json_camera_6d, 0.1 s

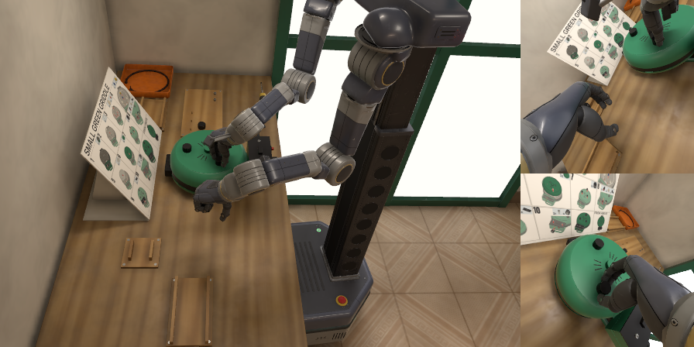R -124 -45 1434, -8 72 69, -54 -61 57, 26, tips 15 26 125, 24 67 126, 6 66 126, -10 43 56, -22 42 51. L -121 100 1226, -8 72 69, 82 44 -36, 41, tips 15 -19 125, 24 -74 125, 6 -75 125, -10 -40 66, -21 -39 59. Base. Camera 1092, 8 -72 -69
{"right": {"position": [-0.124, -0.045, 1.434], "rotation": [-0.836, 0.332, -0.436, -0.543, -0.612, 0.575], "gripper": 0.026, "thumb": [0.015, 0.026, 0.125], "index": [0.024, 0.067, 0.126], "middle": [0.006, 0.066, 0.126], "ring": [-0.010, 0.043, 0.056], "little": [-0.022, 0.042, 0.051]}, "left": {"position": [-0.121, 0.100, 1.226], "rotation": [0.564, -0.537, 0.627, 0.821, 0.441, -0.362], "gripper": 0.041, "thumb": [0.015, -0.019, 0.125], "index": [0.024, -0.074, 0.125], "middle": [0.006, -0.075, 0.125], "ring": [-0.010, -0.040, 0.066], "little": [-0.021, -0.039, 0.059]}, "base": [0.000, 0.000, 0.000]}

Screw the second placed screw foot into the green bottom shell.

{"right": {"position": [-0.124, -0.044, 1.435], "rotation": [-0.583, 0.531, -0.615, -0.809, -0.448, 0.380], "gripper": 0.032, "thumb": [0.015, 0.023, 0.125], "index": [0.024, 0.069, 0.126], "middle": [0.006, 0.069, 0.126], "ring": [-0.010, 0.042, 0.059], "little": [-0.021, 0.040, 0.053]}, "left": {"position": [-0.121, 0.100, 1.226], "rotation": [0.564, -0.537, 0.627, 0.822, 0.440, -0.363], "gripper": 0.041, "thumb": [0.015, -0.019, 0.124], "index": [0.024, -0.075, 0.125], "middle": [0.006, -0.074, 0.126], "ring": [-0.010, -0.040, 0.066], "little": [-0.021, -0.039, 0.060]}, "base": [0.000, 0.000, 0.000]}
